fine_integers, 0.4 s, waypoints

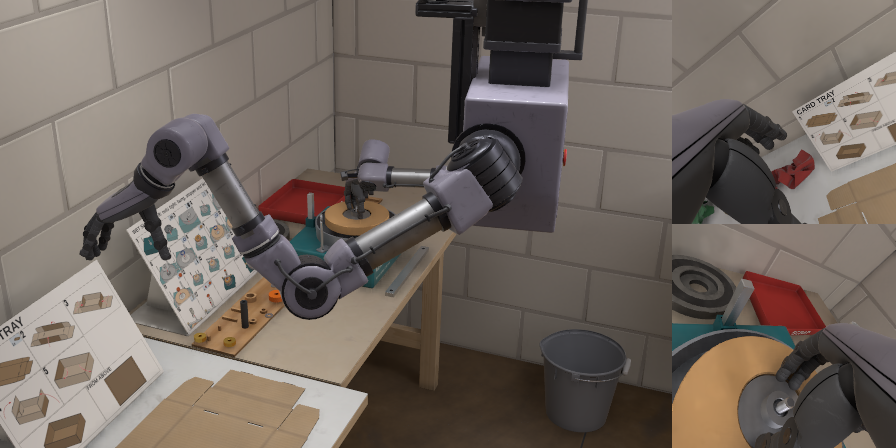R 442 -609 154, 0 0 -100, 52 -85 0, 54, tips 15 11 124, 23 80 125, 5 81 125, -11 41 63, -27 38 57. L 593 424 527, 0 0 -100, -100 0 0, 96, tips 15 12 123, 26 -105 124, 5 -106 125, -16 -106 122, -40 -102 103. Base. Camera -55 1637 1202, 22 -88 -43, -97 -23 -1
44199,-60869,15442,30196,8538,-31,5410,1540,1128,12433,2348,7993,12519,500,8083,12519,-1148,4136,6298,-2707,3752,5707,59283,42443,52718,22213,-22215,5,9600,1503,1198,12309,2592,-10543,12443,500,-10620,12530,-1612,-10634,12168,-3972,-10203,10318,0,0,0

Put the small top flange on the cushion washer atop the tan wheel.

44185,-60852,16203,30222,8515,-4,6431,1511,481,12430,2403,8519,12527,500,8359,12526,-1154,4005,6527,-2738,3767,5882,59259,42472,52678,22214,-22216,1,9600,1500,1197,12309,2592,-10543,12444,500,-10619,12530,-1612,-10633,12168,-3972,-10202,10318,-5,-7,-1
